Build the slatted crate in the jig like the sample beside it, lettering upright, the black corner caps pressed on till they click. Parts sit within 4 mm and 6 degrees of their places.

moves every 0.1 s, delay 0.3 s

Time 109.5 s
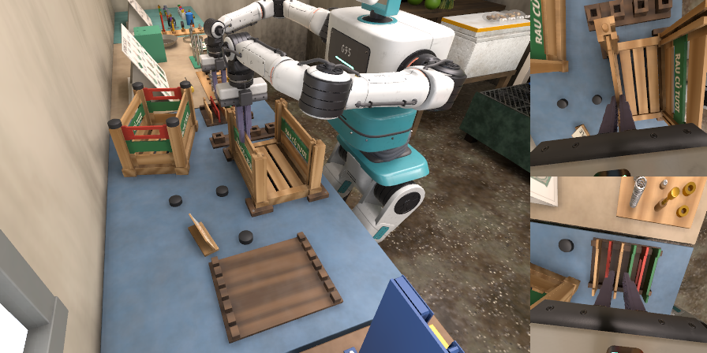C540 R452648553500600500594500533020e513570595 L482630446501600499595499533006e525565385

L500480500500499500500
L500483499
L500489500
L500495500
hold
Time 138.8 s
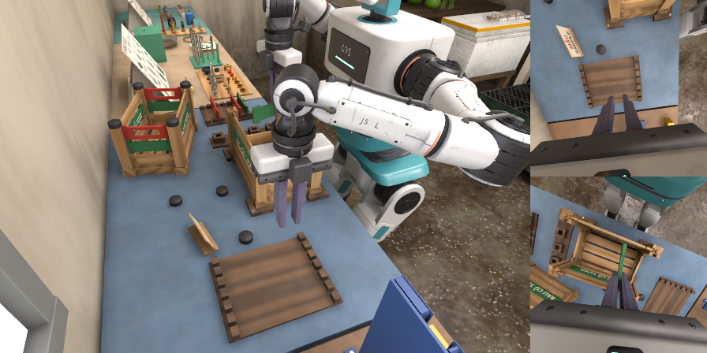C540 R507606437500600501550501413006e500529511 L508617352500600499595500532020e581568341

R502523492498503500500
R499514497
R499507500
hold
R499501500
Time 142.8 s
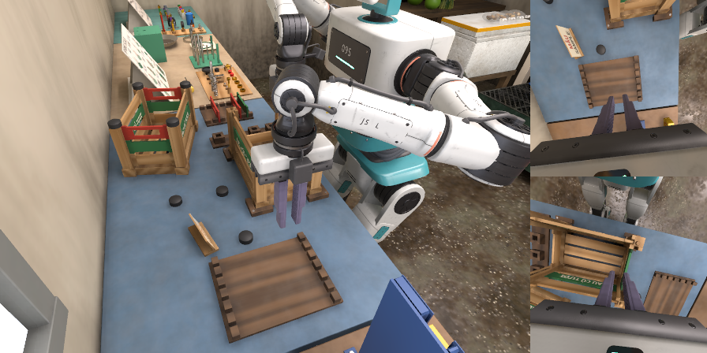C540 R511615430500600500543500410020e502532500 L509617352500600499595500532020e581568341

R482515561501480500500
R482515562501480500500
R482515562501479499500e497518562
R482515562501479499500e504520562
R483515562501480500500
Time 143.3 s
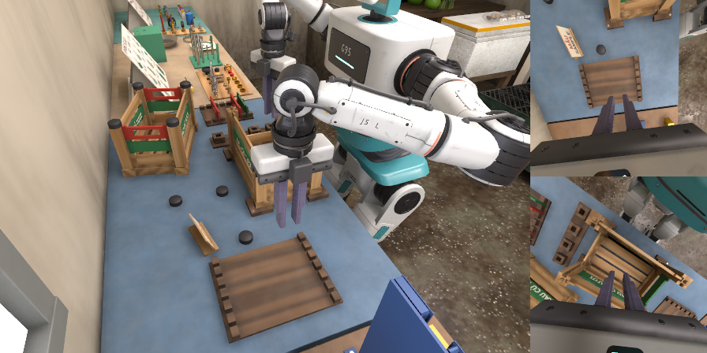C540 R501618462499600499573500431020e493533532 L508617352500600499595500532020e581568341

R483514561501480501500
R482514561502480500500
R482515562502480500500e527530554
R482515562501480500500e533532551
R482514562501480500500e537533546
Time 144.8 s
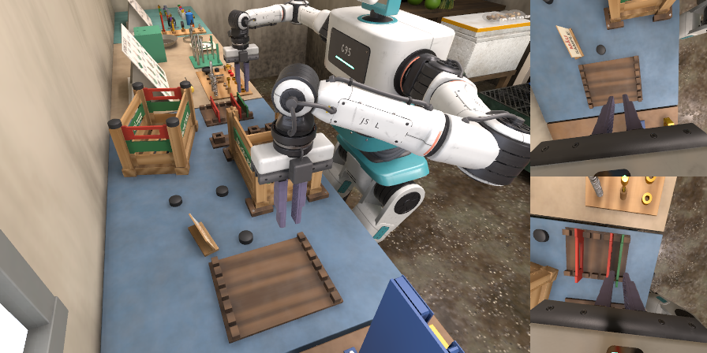C540 R474644556500600499595500532020e532579605 L508617352500600499595500532020e581568341

hold
hold
hold
R500508500
R499517500
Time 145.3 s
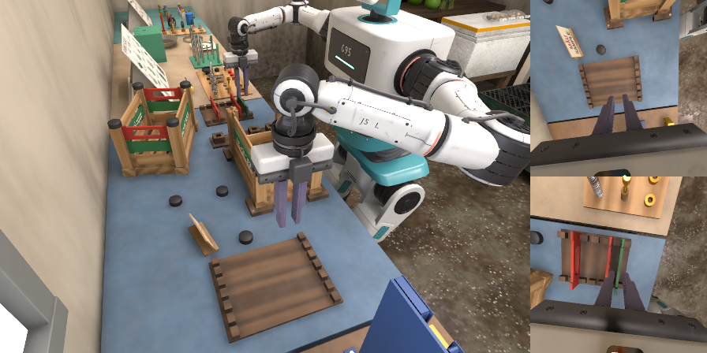C540 R474648558500600500594500533020e532579605 L508617352500600499595500532020e581568341

R499526501
R500531501500499501500
R500526501
R500516500
R500507500
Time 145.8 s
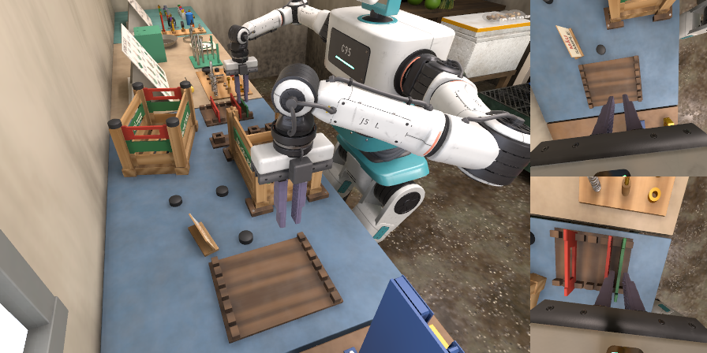C540 R473657558500600500594500533020e531579605 L508617352500600499595500532020e581568341

hold
hold
R500500499500500500480
hold
hold
hold
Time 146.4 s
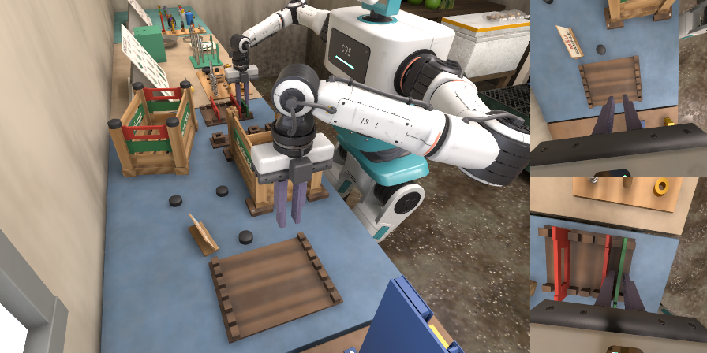C540 R474663558499600500594501534020e531579604 L508617352500600499595500532020e581568341

hold
hold
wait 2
R500492500
R500481500
R500465499500501500500
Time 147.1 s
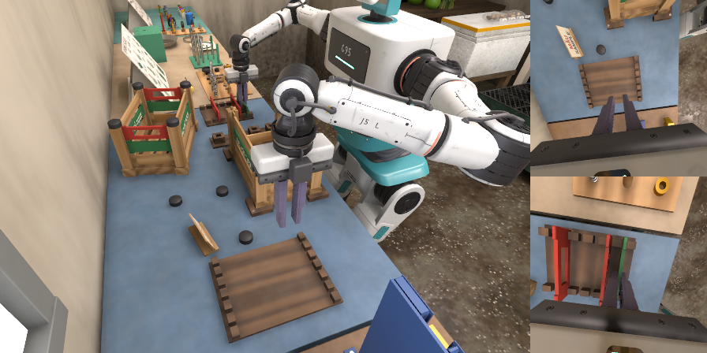C540 R473663558499600500594501534006e530579604 L508617352500600499595500532020e581568341

R501452497500503500500
R503444488500508499500
R504444477500514499500
R507451464500521499500
R509461455500527499500
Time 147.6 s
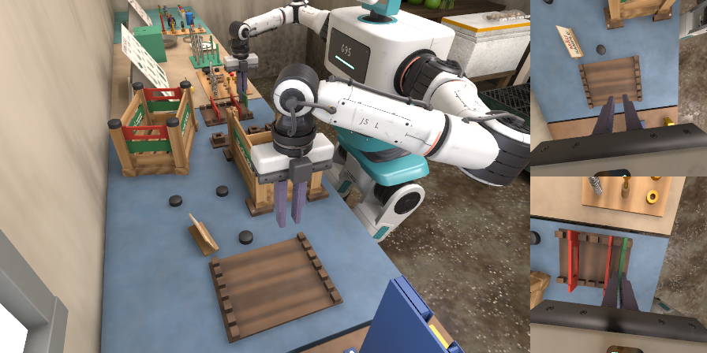C540 R474649557499600500595501532006e533579605 L508617352500600499595500532020e581568341

R510471451500530499500
R510479449500531500500e468473479
R511482448499532500500e469470474
R511483449499532500500
R510484449499532500500
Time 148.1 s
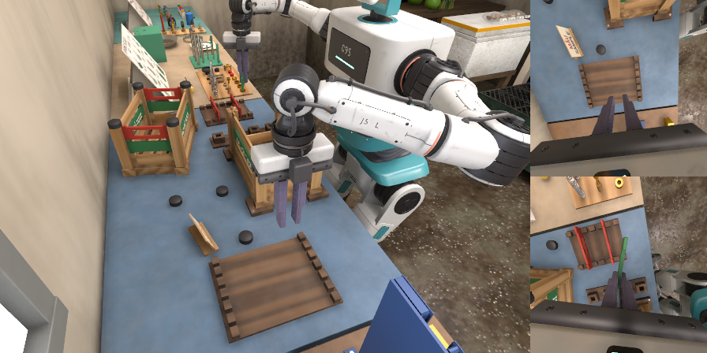C540 R478624537500600501599500490006e519569599 L508617352500600499595500532020e581568341

R509483448499532500500
R510483448499532500500e478469461
R510484449499531500500
R509487454499529500500
R508494460499525500500
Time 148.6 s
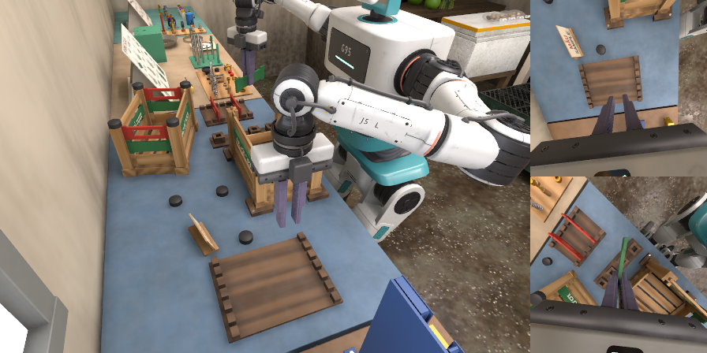C540 R484615509500600501576501435006e502553581 L508617352500600499595500532020e581568341

R506508472499518500500
R503521484499510500500
R501521493499504500500
R500513498
R500506501
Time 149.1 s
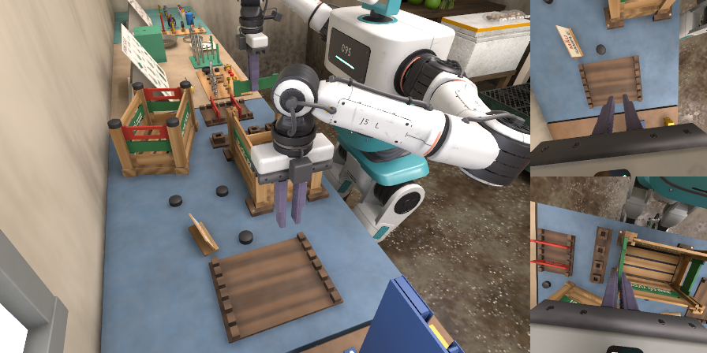C540 R488611486500600501536501407006e494541560 L509617352500600499595500532020e581568341

R500503501
hold
hold
hold
R499505500500501500500
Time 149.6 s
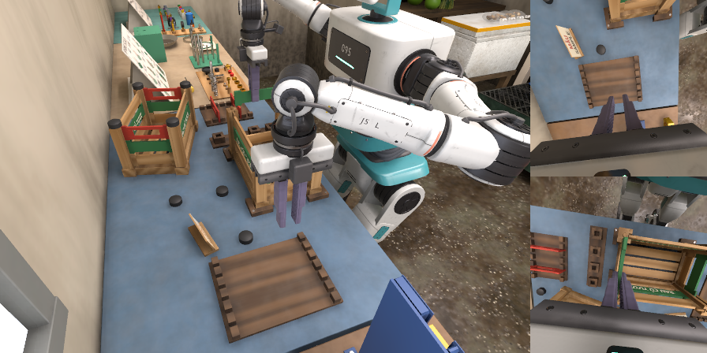C540 R489617484500600500533500406006e493544559 L508617352500600499595500532020e581568341

R499510500e499501499
R499514499e498502497
R500517500e497505498
R500528500e494511498
R499538500e492515497
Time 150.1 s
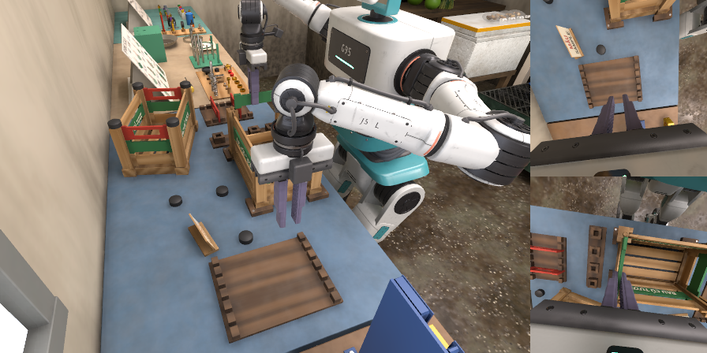C540 R488621484500600500532500405006e492544559 L508617352500600499595500532020e581568341

R500542500e491517495
R501539500e492516495
R500528500e495510496
R500516500e497507498
R500507500e498505500
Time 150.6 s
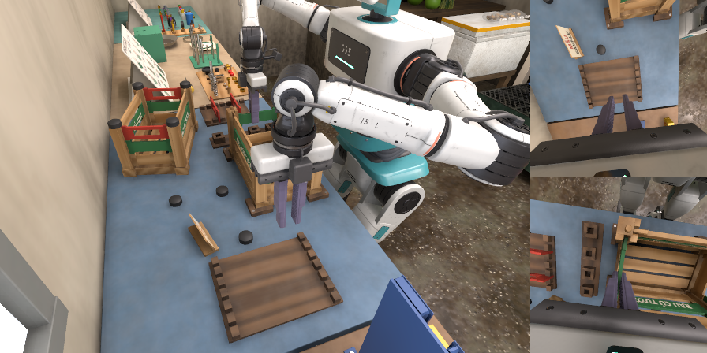C540 R488639484500600501532500405006e489550556 L508617352500600499595500532020e581568341

Re499502500
hold
hold
R500500500500500500514
hold
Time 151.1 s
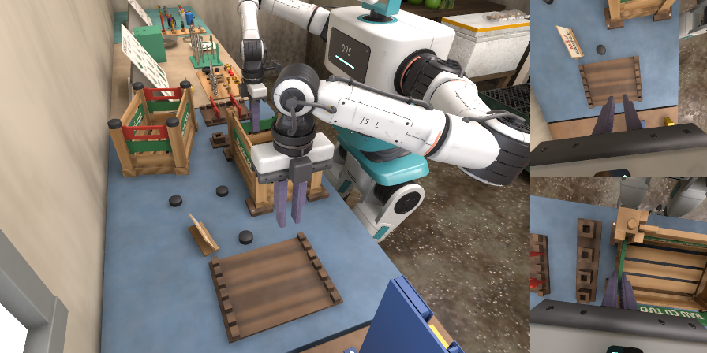C540 R488645484500600500532500405006e487554555 L508617352500600499595500532020e581568341

hold
hold
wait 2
R500499500
R500492500
R499481500
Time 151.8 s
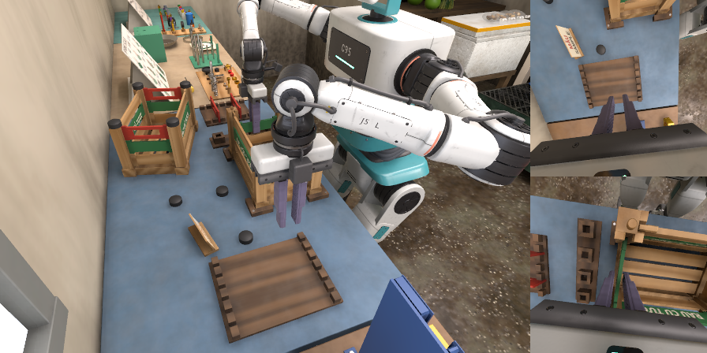C540 R488645484500600500532500405020e487554555 L508617352500600499595500532020e581568341

R499464502500501500500
R499451504500503500500
R497450512500507500500e516480517
R494459522500512500500e518486524
R490477534500520499500e519498532
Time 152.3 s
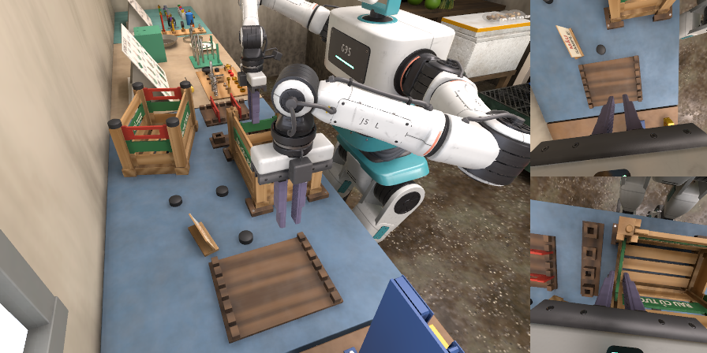C540 R488636484500600500532500405020e489551557 L508617352500600499595500532020e581568341

R486494544501526499500e520507539
R484505550501529500500
R484510553501531500500
R484515553501532500500
R484517553501532500500
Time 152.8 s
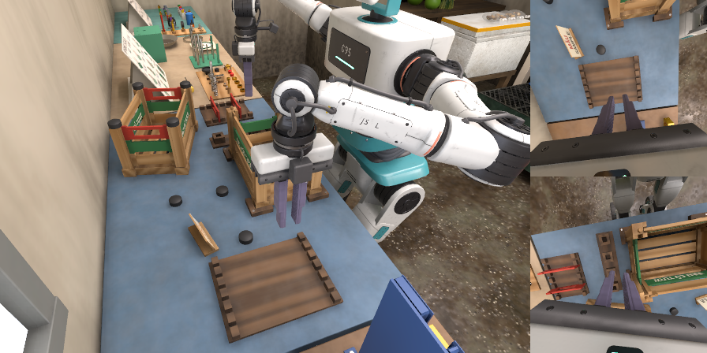C540 R484619499500600499502499400020e499547573 L509617352500600499595500532020e581568341

R484519553501532500500
R484521552501533501500
R484522551501532501500
R484522551501531500500
R485525548501529500500
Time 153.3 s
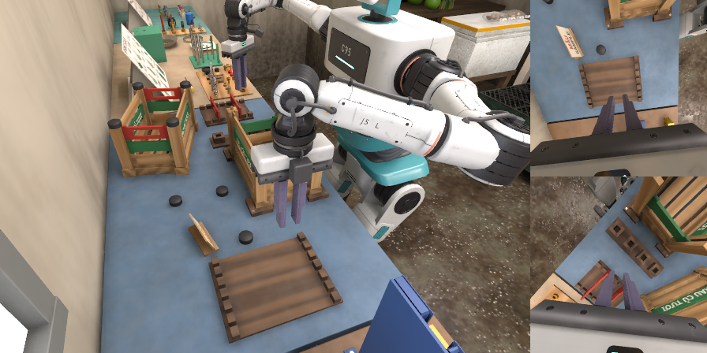C540 R474628531501600499439500421020e513561593 L508617352500600499595500532020e581568341

R487528541501526500500
R492528527502517500500
R496524513501508501500
R498516504
R499508501
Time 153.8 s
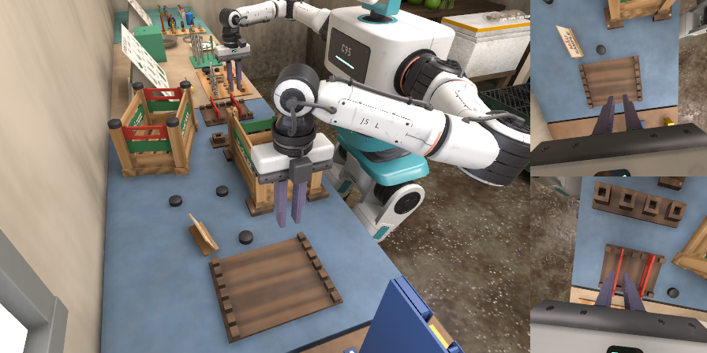C540 R467641554501600499408500461020e525574602 L509617352500600499595500532020e581568341

hold
R500501499
hold
R500500500
R500501500
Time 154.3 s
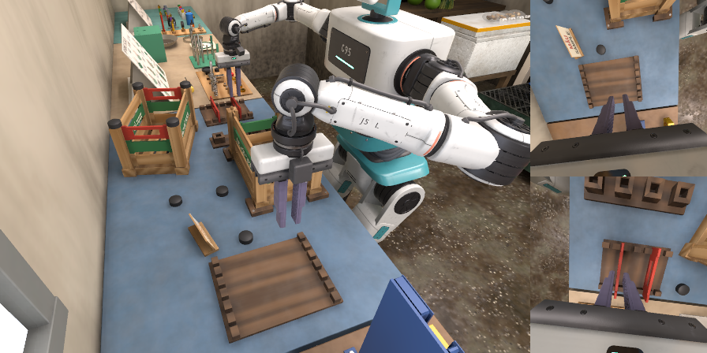C540 R466648558500600500405500467020e526576603 L508617352500600499595500532020e581568341

R500507500
R500516500501499499500
R499525500
R499531499500500500500
R500526500
R501516500
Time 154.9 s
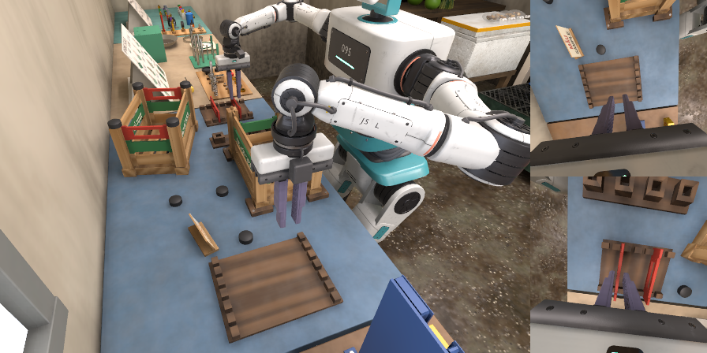C540 R466652558500600500406501467020e525575602 L509617352500600499595500532020e581568341

R500507500
R500502500
hold
R500500500500500500480
R500500500
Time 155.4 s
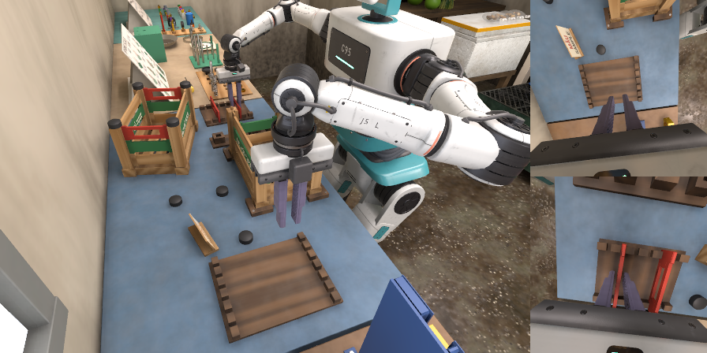C540 R466663558501600500406501467020e523575601 L508617352500600499595500532020e581568341

hold
hold
hold
hold
hold
hold
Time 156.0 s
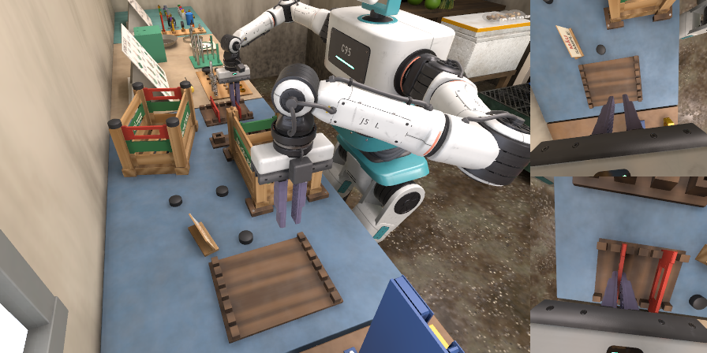C540 R466663558500600500406501467006e523575601 L508617352500600499595500532020e581568341

R500492500
R500481500
R500465499
R501452496500499500500
R505446487500496500500
R509446476500492499500
R513455462500487499500
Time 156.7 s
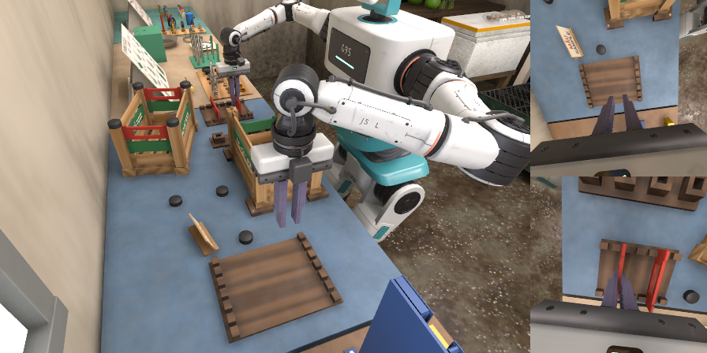C540 R466655558500600500406500467006e525576602 L508617352500600499595500532020e581568341

R516467451500484500500
R519479444500482500500
R520486441500480499500
R521490440499480499500
R521490440499481499500
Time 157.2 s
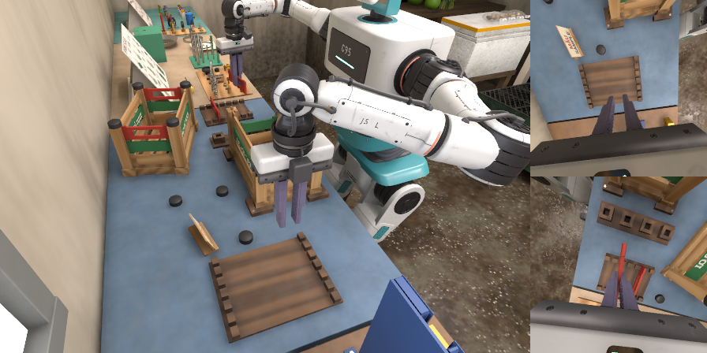C540 R471629541499600501413500450006e519570599 L508617352500600499595500532020e581568341

R521490440499481499500e468474460
R521490439499480499500e470473454
R520490439499480500500e472477449
R520489439499480500500e476480447
R521489439498480499500e481482444
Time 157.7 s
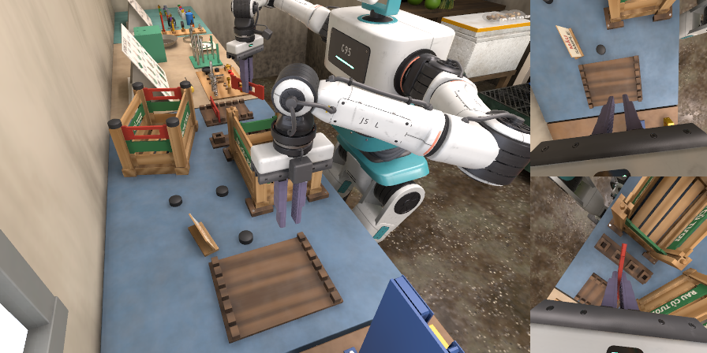C540 R482623512500600501435501424006e501556581 L508617352500600499595500532020e581568341

R521490439498481499500
R520490439499481500500
R520490439499480500500
R520489439499480500500
R520489439498481500500
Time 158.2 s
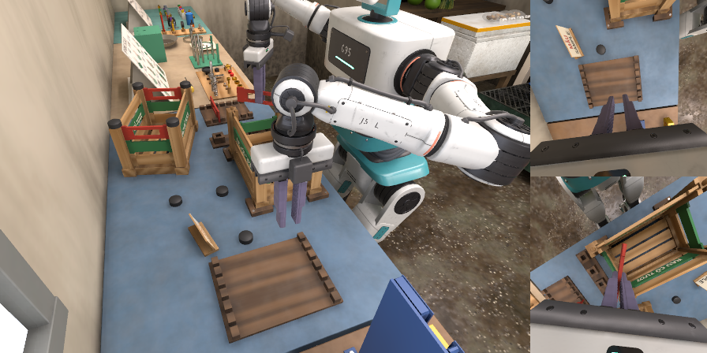C540 R494616476500600501471501404006e489545550 L508617352500600499595500532020e581568341

R520490439498481500500
R520490440499480500500
R518493444499482500500
R515500452499485500500
R509513467498490500500
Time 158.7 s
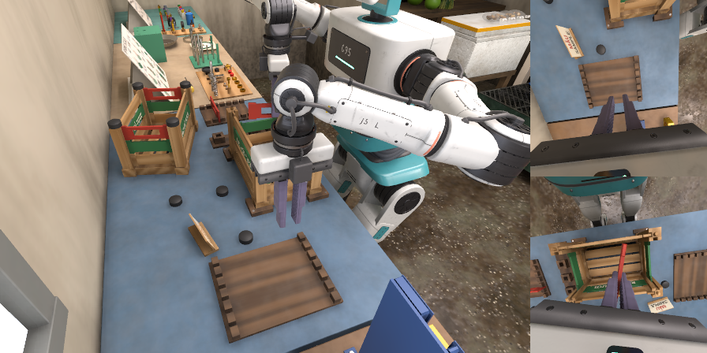C540 R506610443500600501509501400006e490542516 L508617352500600499595500532020e581568341

R504523482498494500500
R501521492
R499513497
R499507500
R499503500
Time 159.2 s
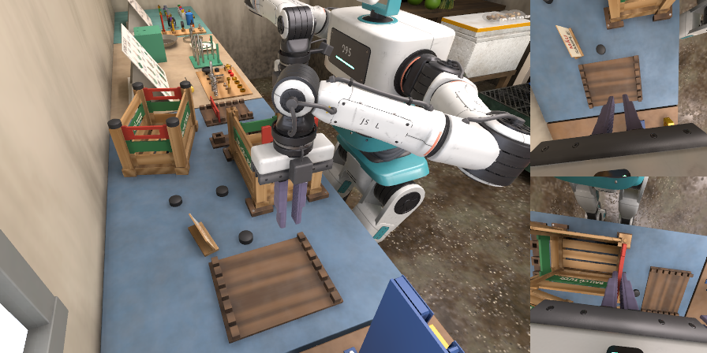C540 R514612422500600501532501405006e496546495 L509617352500600499595500532020e581568341

R499501500
hold
hold
R500505500
R500510500
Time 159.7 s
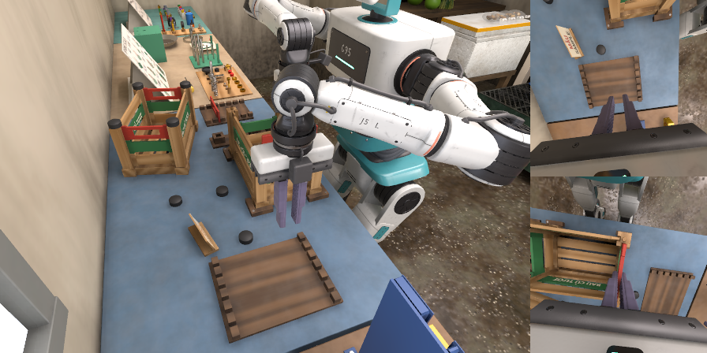C540 R513618421500600500533500406006e495548494 L508617352500600499595500532020e581568341

R500513499
R500515500
R500521500
R500527500
R500523500
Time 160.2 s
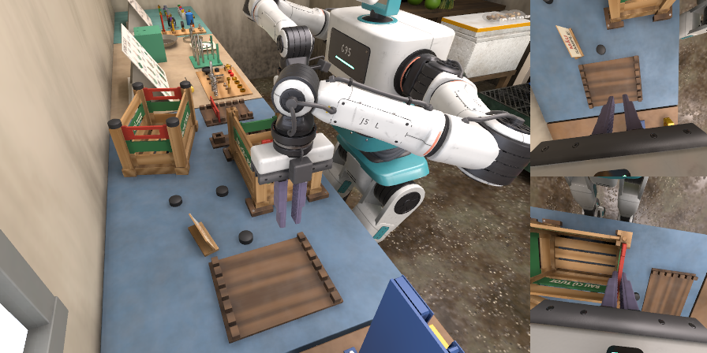C540 R513621421500600500533500406006e495550494 L508617352500600499595500532020e581568341

R501514500
R501507500
R500502500
hold
hold
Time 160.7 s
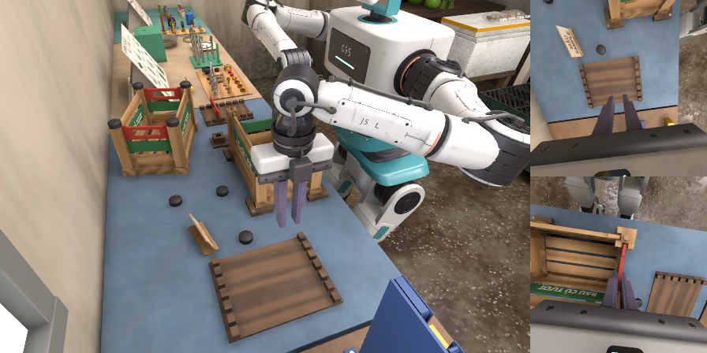C540 R513632421500600500533500406006e493555493 L508617352500600499595500532020e581568341

R500501500500500500514
hold
hold
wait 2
R500499500
R500495500
